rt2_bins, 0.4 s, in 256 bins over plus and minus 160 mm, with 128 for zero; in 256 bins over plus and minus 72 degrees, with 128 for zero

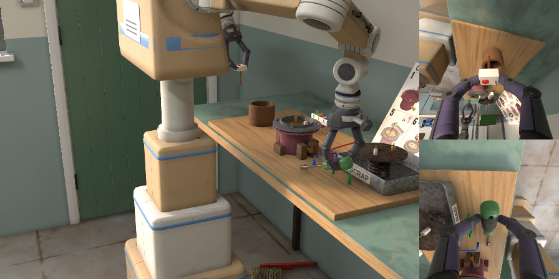R 281 -434 111, 1 7 -100, -100 1 -1, 28, tips 0 -22 146, 0 22 147. L 331 269 218, 13 -46 -88, 97 26 0, 31, tips 0 24 146, 0 -23 146. Base. Camera -442 -1405 591, 34 88 -34, 93 -37 -1

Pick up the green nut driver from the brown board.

0 129 154 172 134 128 128 228 128 128 128 128 128 128 128 128 128 128 128 128 223 128 128 128 128 128 128 128 128 128
